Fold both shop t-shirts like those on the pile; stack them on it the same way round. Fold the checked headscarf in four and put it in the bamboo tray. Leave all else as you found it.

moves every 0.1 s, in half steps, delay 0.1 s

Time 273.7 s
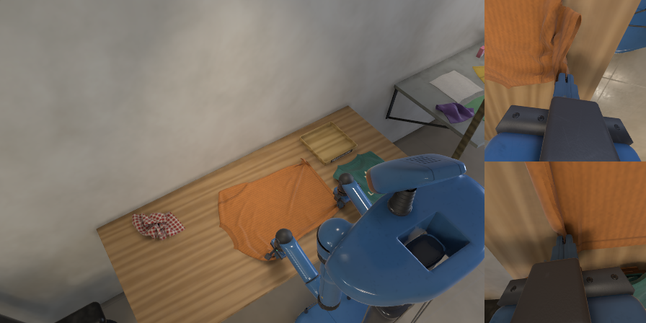C550 R623979567501600498447503585004e658929498 L531962487491599513552515416003e579930420

R493488509498500498500 L474462543506500503500
R493490511 L471466549506500503500
R493490513498500498500 L469470553506500503500
R493490513 L465476556506500503500
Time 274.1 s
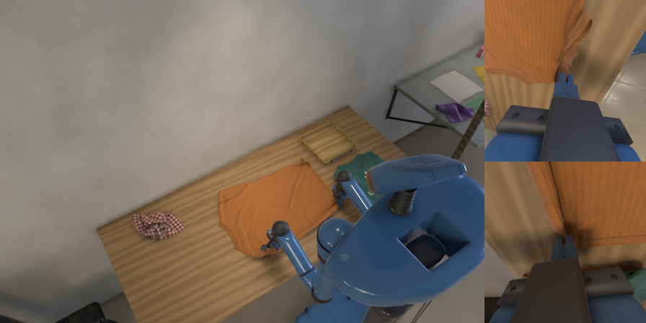C550 R622977568503600496447504584004e657928500 L525955496489598517551520417003e574930427

R493492511496500498500 L463482558506500503500
R493494513 L464490560
R491496513498502498500 L464496562
R491498513496502496500 L464504560498500500500
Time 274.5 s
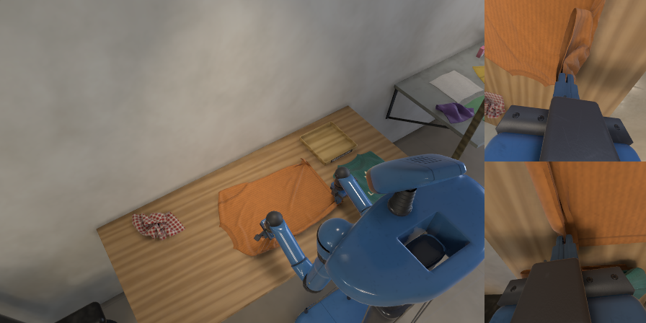C550 R620975571504600494447507584004e655927505 L517951509487597520551524418003e566929438

R491500513496500496500 L463512558496500498500
R493502513496500498500 L465520558496500496500
R495504511496500498500 L469524553496500496500
R495504511496500496500 L471528549496500498500
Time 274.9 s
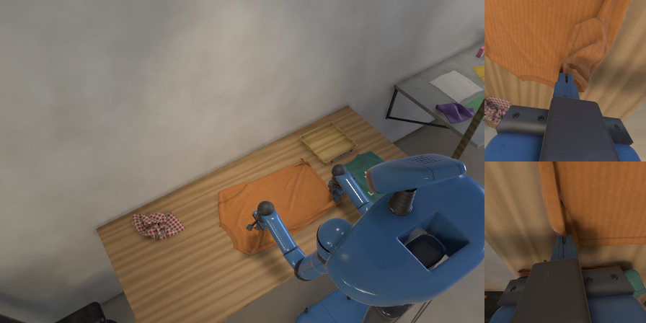C550 R618975574506599491447511584004e652925509 L509954522489598517551521417003e558926450

R495504509496500496500 L472532545496500498500
R495504509496500498500 L476536539494500497500
R495506509496500498500 L479536534493500495500
R497506506496500498500 L481534532493500495500
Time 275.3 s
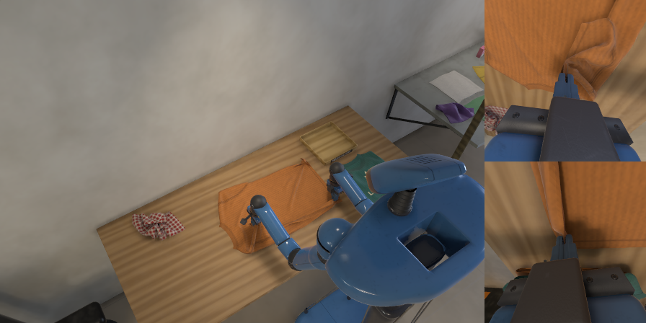C550 R617976576508599488447515584004e650924513 L503961532492599513552515416003e552921460

R497506506498500498500 L483534528494498497500
R496506504498500498500 L486534523494498497500
R496506504498500498500 L488532519494500497500
R498506504498500498500 L490528517494500497500
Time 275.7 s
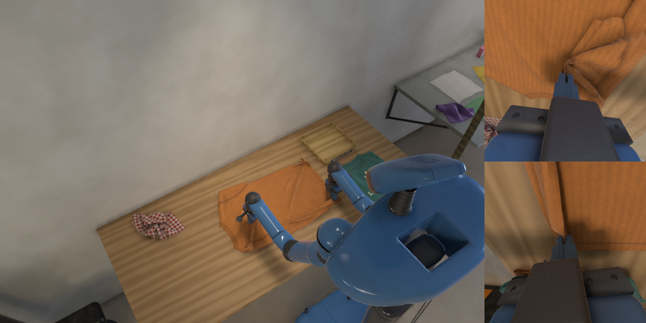C550 R616978578509598485447517583004e649922516 L499969538495600507553508416003e547916468

R498504502498500498500 L491526515496500496500
R498504502498502498500 L493524513496500496500
R498504502498502498500 L493522511496500498500
R500504502498500498500 L495520509496500498500
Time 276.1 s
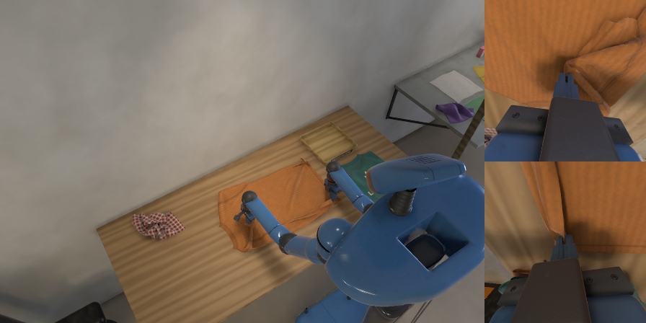C550 R615979578510598484448519583004e647921518 L497975542498600503553503415003e543911474

R500504502 L495520509
L496512504498500498500
hold
hold
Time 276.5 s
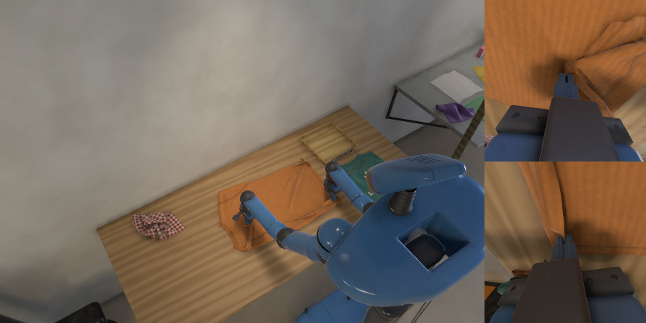C550 R615980579511598483448520583004e647921519 L496979544500600500553500415003e540907478

hold
hold
hold
R498500502 L498500502
R497498506 L494498505
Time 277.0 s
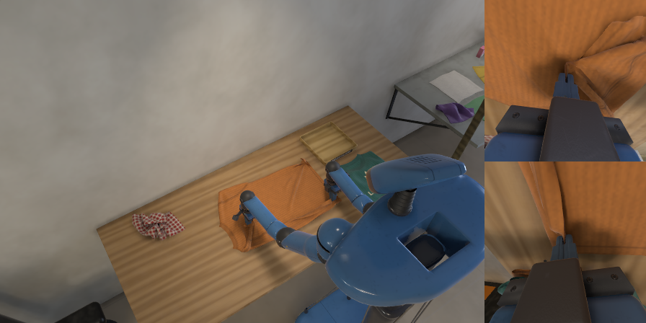C550 R615980579511598483448520583004e647921519 L496979543500600500553500415003e540907478

R497498510 L491496507
R497498514 L487496507
R496498517 L485498508
R494498517 L485496509
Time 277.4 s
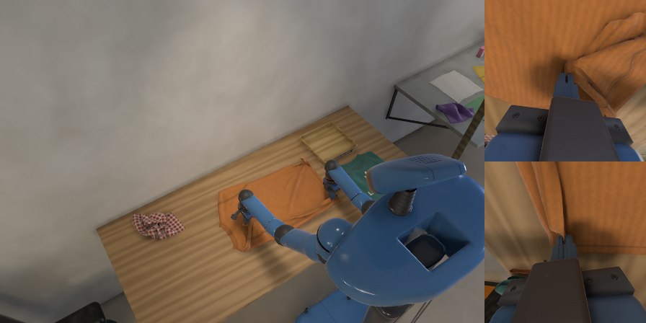C550 R615980581511598483448521583004e646920521 L494979545500600500553500415003e538904480

R496498517 L485496509
R495498515 L487496507
R497498510 L490496505
R499500506 L492496505
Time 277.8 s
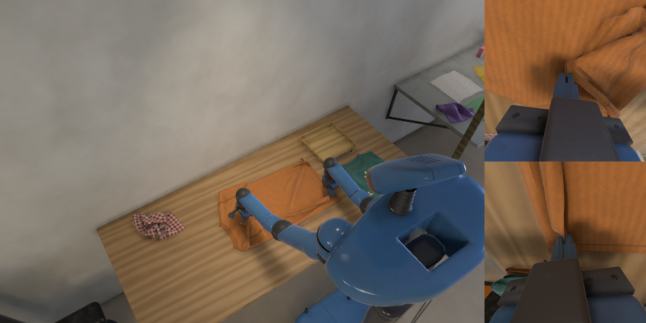C550 R613979585511598483448521583004e644917524 L491978547500600500553500415003e535899483

R498500504
hold
R500498500 L500500500
hold
R500498500500500500510 L500498500500500500510
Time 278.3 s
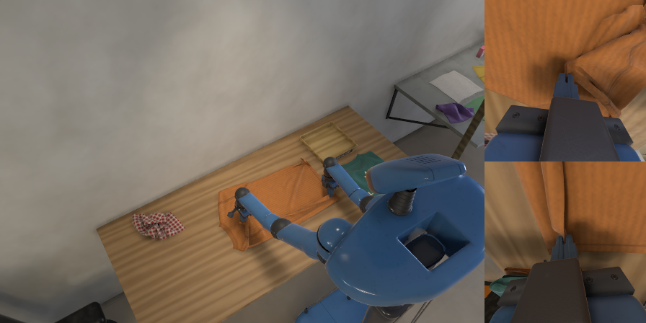C550 R613979586511598483448520583004e644917525 L490978547500600500553500415003e534898484

R500500500500500500504 L500500502502500502506
R500502502500500500509 L498504502502500502510
R498504502 L498504502502500502500
R496504504502500502506 L496502504504500502507
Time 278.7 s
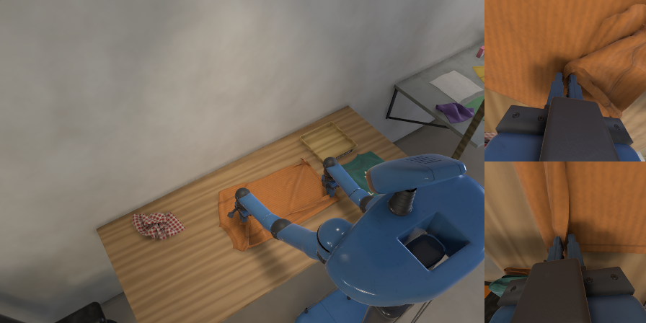C550 R613980586511598483448520583007e644917525 L490979548499600501553501415008e534898484

R496502504 L497502506504500504500
R498502504502500502519 L496502504504500504507
R497502506 L498502504504500502500
R495502509502500502500 L496502504504500502500
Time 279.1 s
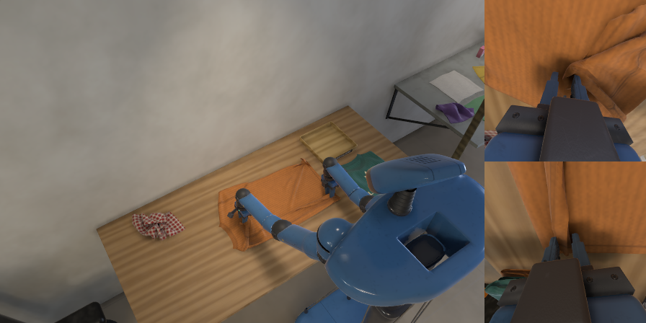C550 R612981587510598484448518583026e644916526 L489979549497600504553505415027e535899483

R491500513504500502500 L495500509504500504500
R489498515504500502500 L495498509506500503500
R488498519504500504500 L495498511509500505500
R486498523506500503500 L493498511509500505500
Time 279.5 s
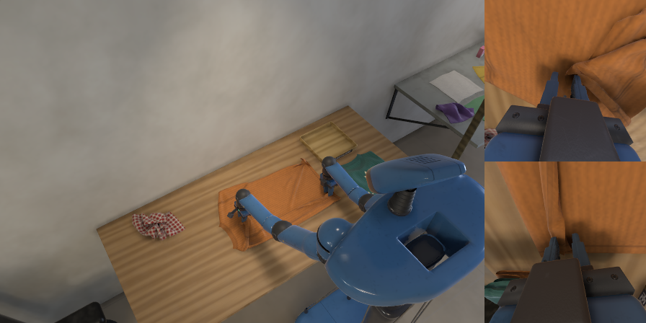C550 R610981591508599487447515584026e642915528 L488979551494599509553511416027e536901482

R486498523506500503500 L495494511509500505500
R490498517504500504500 L497494506507500505500
R493494511506500503500 L498494502506500503500
R498490504507500505500 L498488498
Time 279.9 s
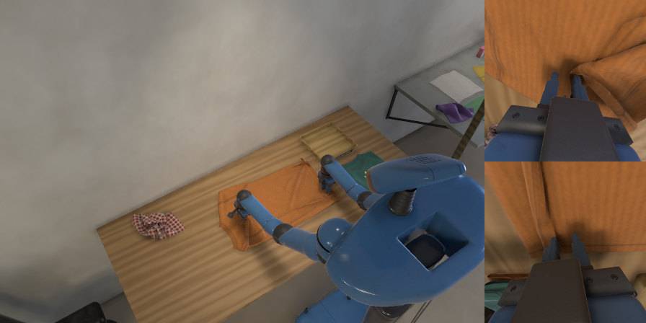C550 R608980595506599491447511584026e641913530 L487978553491599514552517416027e537903481

R500484498507500505500 L497484492502500502500
R502476498509500505500 L497478492502500502500
R500470498509500505500 L499474488502500502500
R500466500508500503500 L498470484502500502500
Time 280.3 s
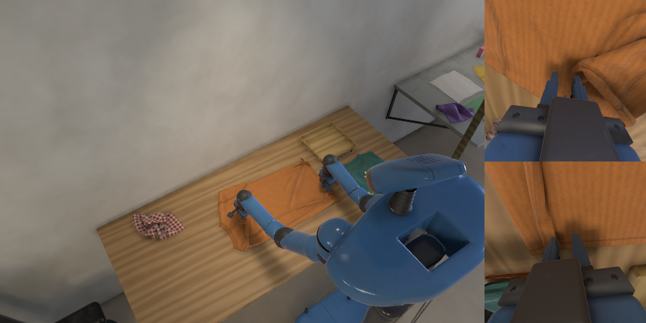C550 R607976595502600497447504585026e643916526 L486974551489598516552519417027e538906478

R500474500504500504500 L499476486502500502500
R500488500502500502500
hold
hold
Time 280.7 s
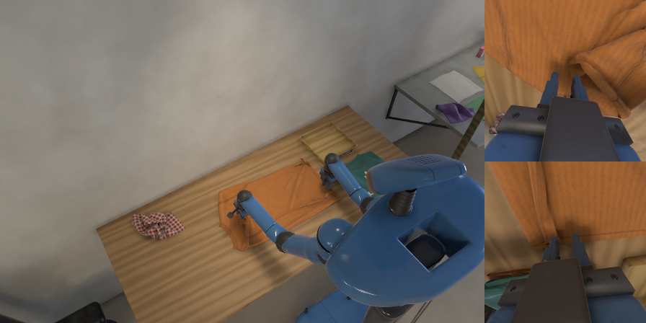C550 R607972595500600500447500585026e645918524 L486970549488598518552521417027e540909474

hold
hold
R505500491 L500498482498500498500
R509500485500500500494 L500498462498500498494
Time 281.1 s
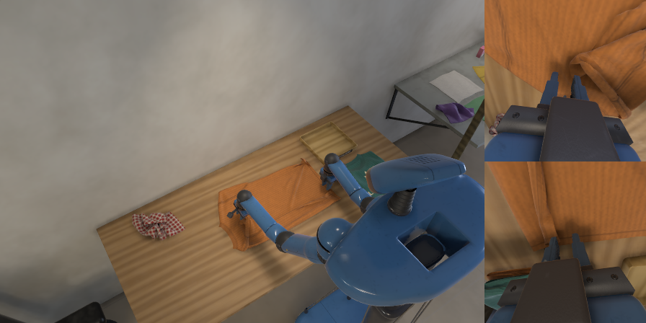C550 R607972595500600500447500585026e645918524 L486971549489598517552521417027e540909474

R512500479 L503500445496500496500
R513500473500500500487 L506500435493500495487
R519504468 L508500421491500495500
R521506464500500500496 L509500411489500495487
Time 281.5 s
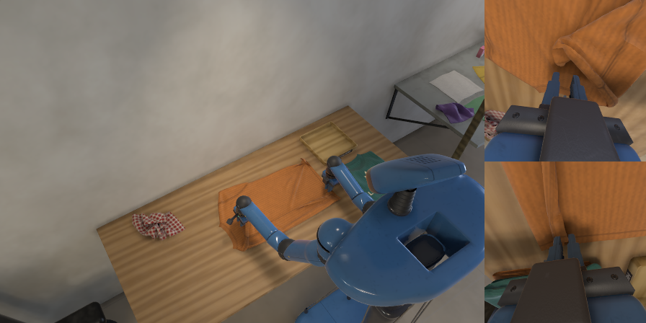C550 R610972590500600500447500585013e647920520 L487970536492599514552516416015e542914468

R521508464 L513504408489500493500
R519510464 L515512410489500493500
R517512468 L515520422489500493500
R514514475 L514524434489500493500
